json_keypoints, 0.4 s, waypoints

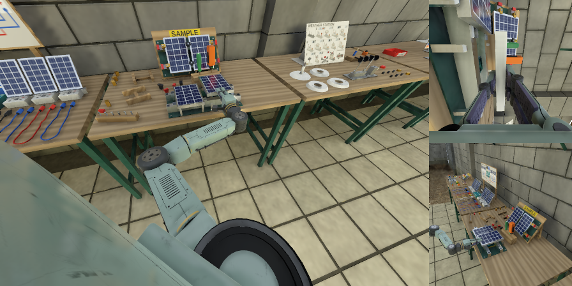R 859 347 944, 70 71 1, 0 -1 100, 17. Base. Head 29 49. Camera 225 38 1340, 58 32 -75, 48 -88 0
{"arm": {"points": [775.2, 261.8, 943.4, 859.3, 347.6, 926.0, 859.1, 347.4, 962.5]}, "base": [0.0, 0.0, 0.000], "head": [0.501, 0.849]}

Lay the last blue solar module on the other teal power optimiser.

{"arm": {"points": [777.7, 256.0, 917.3, 863.4, 340.3, 905.3, 863.0, 340.0, 933.0]}, "base": [-0.1, -0.2, 0.000], "head": [0.499, 0.849]}
